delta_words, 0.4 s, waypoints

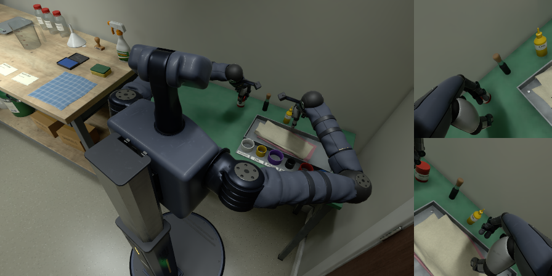R 406 740 757, 0 100 0, 36 0 93, 47, tips 15 16 124, 23 78 125, 6 78 125, -10 40 66, -21 39 60. L 196 755 910, 0 100 0, -55 0 -83, 26, tips 15 -26 124, 23 -67 126, 6 -67 125, -10 -40 66, -21 -39 59. Base. Camera 867, 3 75 66, 100 -3 0

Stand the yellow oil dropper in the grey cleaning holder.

R right 26 up 4 away 123 tipaway 0 close 1t500500500i500500500m500500500r500500500l500500500 L left 52 away 60 tipaway 0 close 1t500499500i500500500m500500500r500500500l500500500 B500500500
